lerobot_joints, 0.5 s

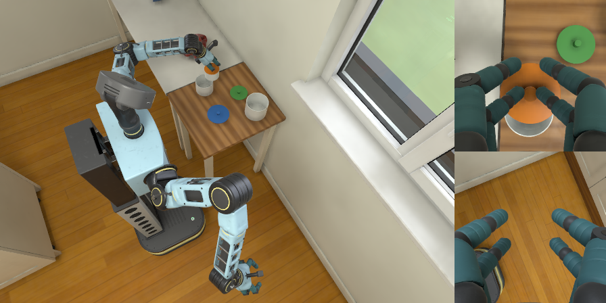R joints 143 24 102 126 95 55 135, 224 -584 960, 49 -18 -85, -34 -94 1, 45, tips 19 -31 131, 19 30 131, -19 31 131, -19 -31 131. L joints 30 69 -25 109 -122 74 -58, 542 381 971, 52 3 -85, 7 -100 0, 18, tips 19 17 131, 19 -17 131, -19 -14 130, -19 14 130. Torso joints 700. Base. Camera 78 -566 2125, 23 37 -90, 89 -46 4
{"right_j1.pos": 143.1, "right_j2.pos": 23.6, "right_j3.pos": 101.8, "right_j4.pos": 126.1, "right_j5.pos": 94.8, "right_j6.pos": 55.4, "right_j7.pos": 135.2, "right_grip.pos": 40, "right_thumb_x.pos": 18.6, "right_thumb_y.pos": -30.6, "right_thumb_z.pos": 130.9, "right_index_x.pos": 18.6, "right_index_y.pos": 30.1, "right_index_z.pos": 131.0, "right_middle_x.pos": -18.6, "right_middle_y.pos": 30.8, "right_middle_z.pos": 130.9, "right_ring_x.pos": -18.6, "right_ring_y.pos": -31.1, "right_ring_z.pos": 130.9, "left_j1.pos": 29.8, "left_j2.pos": 69.2, "left_j3.pos": -25.3, "left_j4.pos": 109.4, "left_j5.pos": -121.7, "left_j6.pos": 74.3, "left_j7.pos": -57.6, "left_grip.pos": 16, "left_thumb_x.pos": 18.6, "left_thumb_y.pos": 17.2, "left_thumb_z.pos": 131.3, "left_index_x.pos": 18.6, "left_index_y.pos": -17.0, "left_index_z.pos": 130.9, "left_middle_x.pos": -18.6, "left_middle_y.pos": -14.1, "left_middle_z.pos": 130.3, "left_ring_x.pos": -18.6, "left_ring_y.pos": 14.3, "left_ring_z.pos": 129.7, "t1.pos": 699.9, "forward.pos": 0.0, "left.pos": 0.0, "turn_left.pos": 0.0}

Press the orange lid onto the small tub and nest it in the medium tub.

{"right_j1.pos": 143.0, "right_j2.pos": 23.6, "right_j3.pos": 101.9, "right_j4.pos": 126.1, "right_j5.pos": 94.8, "right_j6.pos": 55.3, "right_j7.pos": 135.2, "right_grip.pos": 40, "right_thumb_x.pos": 18.6, "right_thumb_y.pos": -30.6, "right_thumb_z.pos": 130.9, "right_index_x.pos": 18.6, "right_index_y.pos": 29.7, "right_index_z.pos": 130.8, "right_middle_x.pos": -18.6, "right_middle_y.pos": 30.5, "right_middle_z.pos": 130.9, "right_ring_x.pos": -18.6, "right_ring_y.pos": -31.1, "right_ring_z.pos": 130.6, "left_j1.pos": 18.3, "left_j2.pos": 85.4, "left_j3.pos": -20.7, "left_j4.pos": 120.2, "left_j5.pos": -114.6, "left_j6.pos": 64.9, "left_j7.pos": -49.7, "left_grip.pos": 16, "left_thumb_x.pos": 18.6, "left_thumb_y.pos": 17.0, "left_thumb_z.pos": 130.6, "left_index_x.pos": 18.6, "left_index_y.pos": -17.5, "left_index_z.pos": 130.8, "left_middle_x.pos": -18.6, "left_middle_y.pos": -2.5, "left_middle_z.pos": 125.5, "left_ring_x.pos": -18.6, "left_ring_y.pos": 3.0, "left_ring_z.pos": 125.4, "t1.pos": 699.9, "forward.pos": 0.0, "left.pos": 0.0, "turn_left.pos": 0.0}
